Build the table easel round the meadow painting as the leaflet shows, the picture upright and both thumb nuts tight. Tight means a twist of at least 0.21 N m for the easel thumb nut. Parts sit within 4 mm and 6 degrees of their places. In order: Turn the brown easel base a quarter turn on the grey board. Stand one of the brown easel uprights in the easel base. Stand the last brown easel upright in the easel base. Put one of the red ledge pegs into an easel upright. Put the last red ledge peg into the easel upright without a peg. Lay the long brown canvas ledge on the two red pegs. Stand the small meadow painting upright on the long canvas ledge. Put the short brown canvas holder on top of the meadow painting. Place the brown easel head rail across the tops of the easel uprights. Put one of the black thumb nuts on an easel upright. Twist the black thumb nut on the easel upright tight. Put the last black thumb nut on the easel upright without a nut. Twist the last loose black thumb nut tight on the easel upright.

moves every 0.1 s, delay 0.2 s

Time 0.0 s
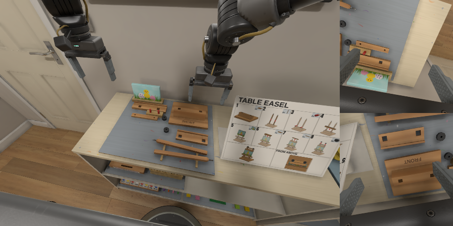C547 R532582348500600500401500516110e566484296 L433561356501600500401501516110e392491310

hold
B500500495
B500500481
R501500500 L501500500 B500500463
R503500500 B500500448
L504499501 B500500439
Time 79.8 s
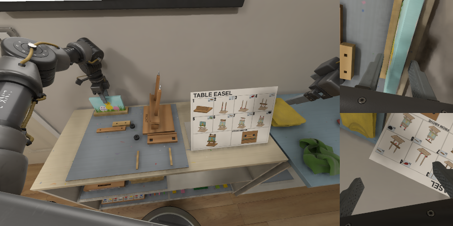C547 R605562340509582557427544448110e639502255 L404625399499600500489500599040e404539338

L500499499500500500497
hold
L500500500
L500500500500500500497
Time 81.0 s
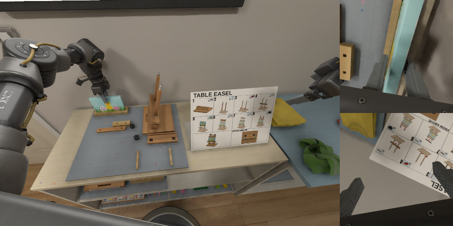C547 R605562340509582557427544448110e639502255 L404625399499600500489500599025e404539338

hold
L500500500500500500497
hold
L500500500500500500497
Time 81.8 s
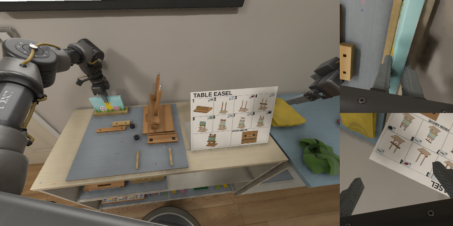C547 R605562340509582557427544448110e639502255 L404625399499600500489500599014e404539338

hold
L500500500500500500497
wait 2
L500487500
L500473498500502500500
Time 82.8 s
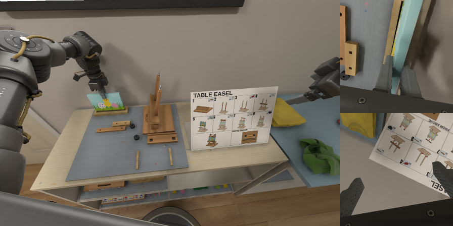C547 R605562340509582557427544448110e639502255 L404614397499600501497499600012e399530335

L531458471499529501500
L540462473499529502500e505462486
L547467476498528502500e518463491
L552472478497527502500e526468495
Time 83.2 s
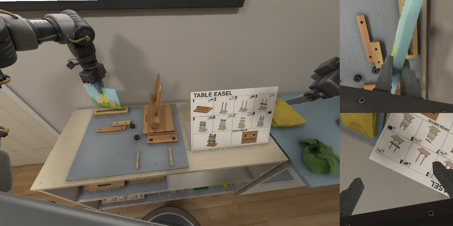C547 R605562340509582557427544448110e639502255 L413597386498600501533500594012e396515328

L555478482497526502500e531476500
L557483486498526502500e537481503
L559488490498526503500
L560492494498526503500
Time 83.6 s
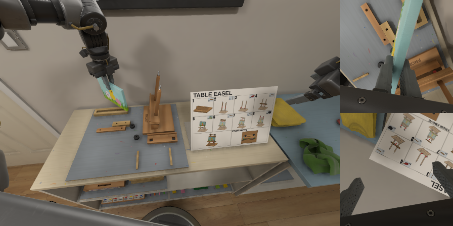C547 R605562340509582557427544448110e639502256 L437586377494600499569505572012e408504327

L561499498497526503500
L559505504497526504500
L555512510497526504500
L548517515497525504500
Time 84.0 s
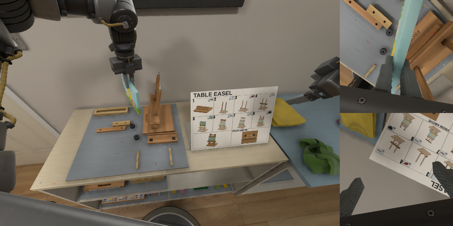C547 R605562340509582557427544448110e639502256 L459584376489599499588510546012e430502330

L537518517497521504500
L526517516498516503500
L513511510500509501500
L504504504
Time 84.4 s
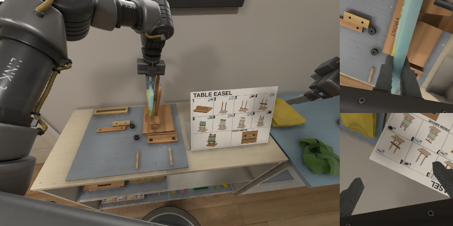C547 R605562340509582557427544448110e639502255 L476591382483599499597517515012e454509332

hold
L499499500500500500500
hold
hold
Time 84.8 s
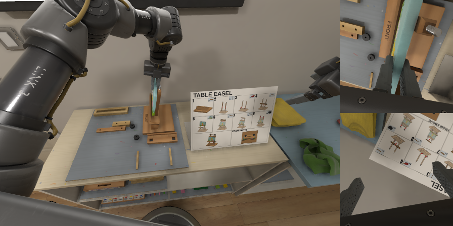C547 R605562340509582557427544448110e639502256 L479593384483598500598517509012e457511332

hold
L498501500
L498503500
L498505501500499499500
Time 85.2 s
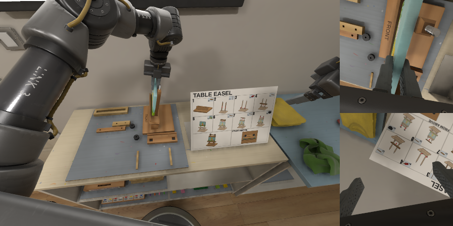C547 R605562340509582557427544448110e639502255 L479593383482598500598518509012e456511332

L499505501
L499505501
L499506500
L499506499
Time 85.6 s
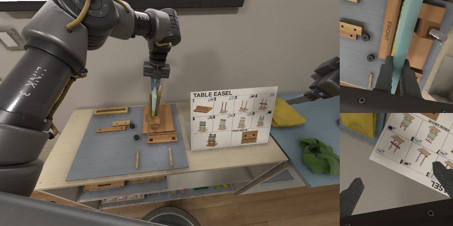C547 R605562340509582557427544448110e639502255 L478595384483599500598517510012e455512333

L499506499
L499505500
L498505500
L498504500
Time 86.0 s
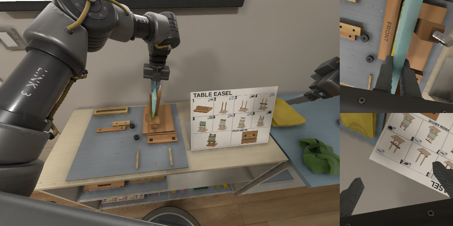C547 R605562340509582557427544448110e639502255 L478597384483599500598517510012e454513334

L499503499
hold
hold
L500500500
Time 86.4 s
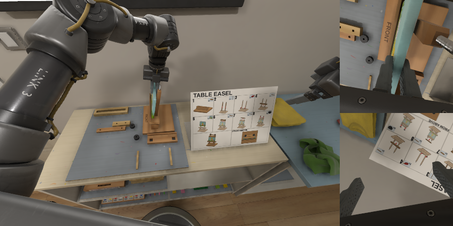C547 R605562340509582557427544448110e639502256 L478598384483599500598517510012e454514334

hold
hold
hold
hold
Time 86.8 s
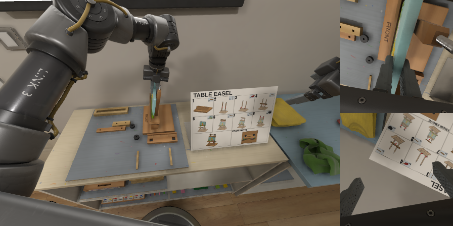C547 R605562340509582557427544448110e639502255 L478598384483599500598517510012e454514334

hold
L500500500500500500518
hold
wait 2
L501493500
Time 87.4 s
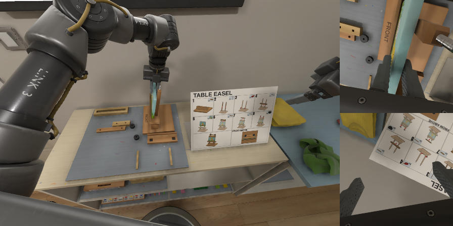C547 R605562340509582557427544448110e639502255 L478598384483599500598517510030e454514334

L503480500
L500468496501498500500
L491464487501494499500
L479465477502488498500e464465488
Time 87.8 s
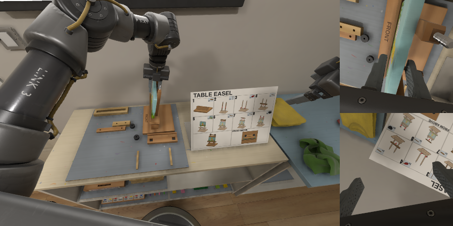C547 R605562340509582557427544448110e639502255 L478592383483599500598517511030e455510332

L469469467503482498500e448463485
L467475458503477498528e441466483
L472485450503474497500e441473482
L482498447503471497500e446486486
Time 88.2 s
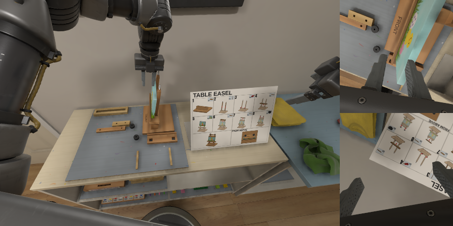C547 R605562340509582557427544448110e639501255 L470580373485599500595514529030e436496326

L492513447503469497500e456501495
L503526453503469496500e471513505
L514538460502470496500
L523546467501472496500
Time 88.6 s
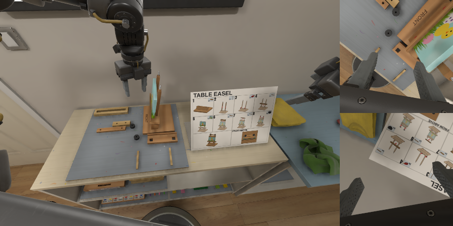C547 R605562340509582557427544448110e639502256 L464583351490600501572506569058e418494324

L529550475501474497500
L534550484501475497500
L537549492501477497500
L538549498500479497500
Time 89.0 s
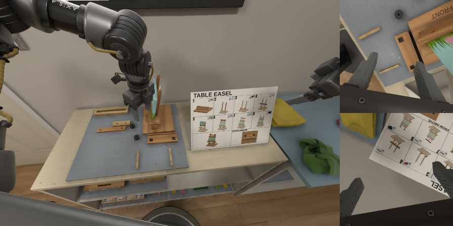C547 R605562340509582557427544448110e639502255 L473600340494600500545502589058e423507333

L539548504500480497500
L539546510501481497500
L539543516501482498500
L537538518501484498500
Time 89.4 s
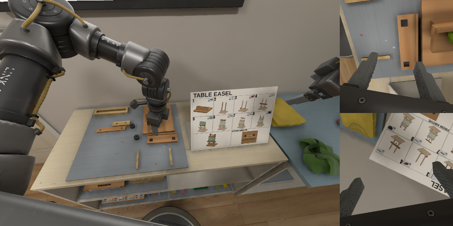C547 R605562340509582557427544448110e639502255 L491622341498600499513501599058e438524340

L532532518501487498500
L523522515501491498500
L511510508501495499500
hold
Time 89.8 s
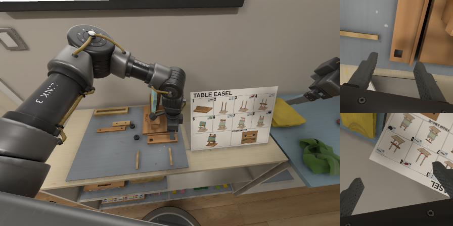C547 R605562340509582557427544448110e639502255 L502634347500600499496501600058e450536341

L499499501
hold
hold
hold
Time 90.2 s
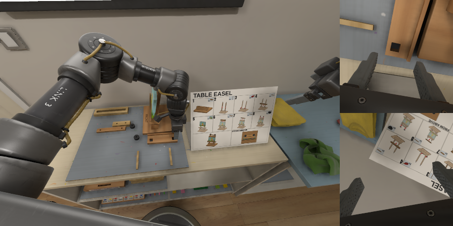C547 R605562340509582557427544448110e639502256 L504636348500600500493500600058e451537341

hold
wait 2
L499509501
L498518502
L498522501499499500500
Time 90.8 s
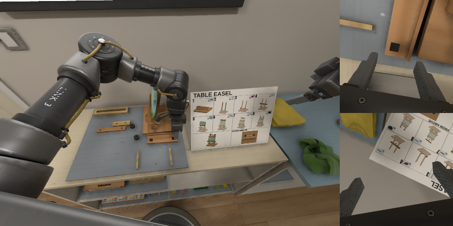C547 R605562340509582557427544448110e639502256 L504636349500600500493500600058e451538342

L499520501
L500517500
L500516499
L500515500e503509500
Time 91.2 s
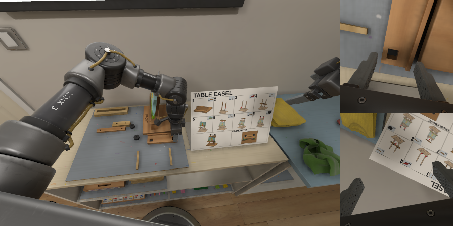C547 R605562340509582557427544448110e639502255 L504646349500600499492501600058e452544342

L500515500e505508499
L500509500
hold
hold
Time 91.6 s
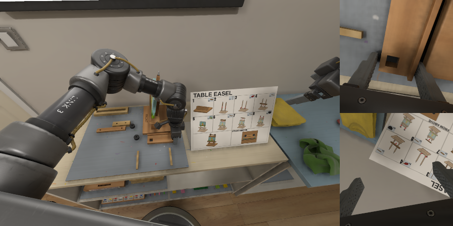C547 R605562340509582557427544448110e639502255 L504650349500600499492501600058e453548342

L499500500500500500460
L500500500500500500460
L500500500500500500460
L500500500500500500460
L500500500500500500490
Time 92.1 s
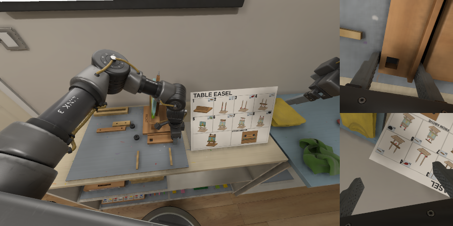C547 R605562340509582557427544448110e639502255 L504650349500600499492501600050e453548342

L500500500500500500490
L500500500500500500490
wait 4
R486501500499493502462 L500488500
R470501499498485504500 L500475499
R456501498497478506500 L500465495501501495500
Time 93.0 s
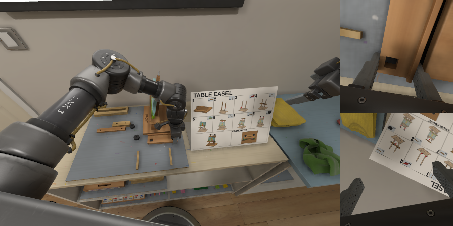C547 R604562340507582557428543446110e639502256 L504649349500600499492501600050e452547342

R449499496497474508500 L501462488502503490500
R444499496498471509500e502507506 L502457482504505482500e452475502
R442497496500471510500e500507508 L504452476505507477500
R440497496502471510500e500508512 L505448474506507473500
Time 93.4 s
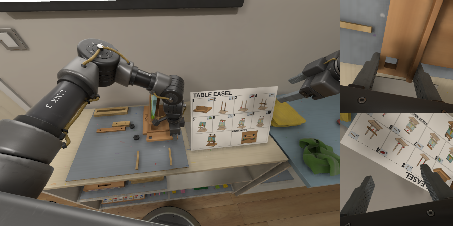C547 R584563339480584551447534423072e640504258 L504634345514599503496498600050e440537343

R441497495503472511500e500511515 L506447475507507473500
R442498496504472512500e499513518 L509446477508507473500
R444499496506472512500e498516521 L510447479509507473500
R444501497508473513500e497518525 L511448483510507472500
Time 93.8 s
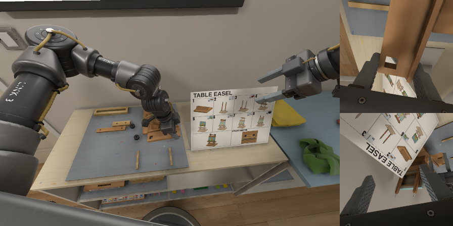C547 R564562338454578542472532409072e639508264 L507615336545589509502489599050e416532340

R446503497508474514500 L511449486510506472500
R450506499509476514500 L511450490510505473500
R455508500509478514500 L512451493511505473500
R465509501508482512500 L512452498511504473500
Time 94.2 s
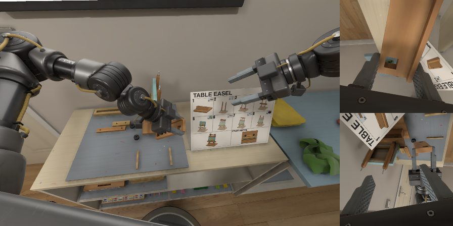C547 R541562336428564526501539408072e637516275 L511594329576563514504474596050e397538336

R474508501507487510500 L512453502511503473500
R485505500504493506500 L511456506512503474500e483544491
L510461508512502476500e491543493
Re499498500 L508468510510501479500e496538494
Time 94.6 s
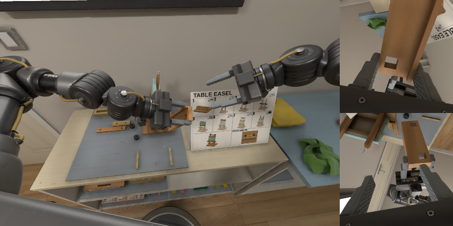C547 R527566337415550514515550415072e635524283 L516572328595525517495457590050e388554332

L506477510507500483500
L504487507504500490500
hold
hold
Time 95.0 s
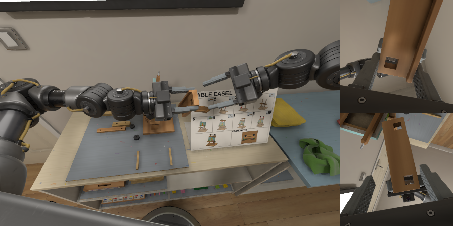C547 R527566337414550514515550415072e635523284 L518563332598502518486450586050e387566330

hold
L500500500
R498501500
R492505501501499500500
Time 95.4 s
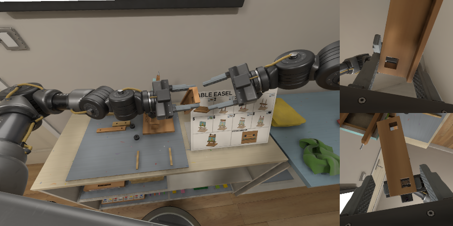C547 R527566337414550514515550415072e635523284 L518562332598500518485450585050e387566330

R484509502
R482511502
R483510502
R485508502
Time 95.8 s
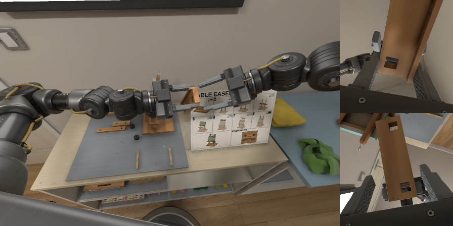C547 R522569337414550514516550415072e632525288 L518562332598500518485450585050e387566330

R486508502
R487508502
R487507502
R492505501
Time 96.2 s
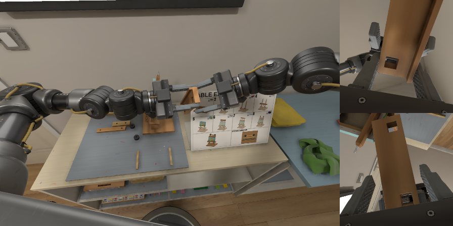C547 R516573338414550514516551415072e628526293 L518562332598500518485450585050e387566330

R497502500e496496502
Re497495500
R500499499500500499460
R500500500500500500460
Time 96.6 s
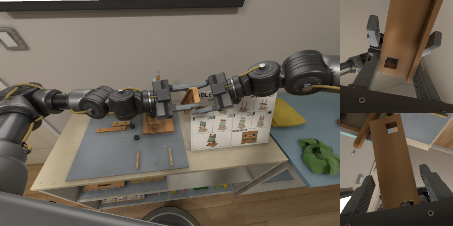C547 R514574339414550514516551415072e626526294 L518562332598500517485450585050e387566330

R500500500500500500460
R500500500500500500460
R500499500500500500490
R500499500500500500490
